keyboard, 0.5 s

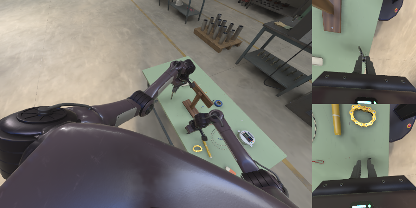R 250 753 212, 0 100 0, -93 0 -37, 17. L 134 607 472, -22 98 -3, -84 -20 -50, 9. Base. Camera 789, 0 86 51, 100 0 0

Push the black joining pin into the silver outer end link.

R> a3 f3 s1 i1 e44 l1 L> x9
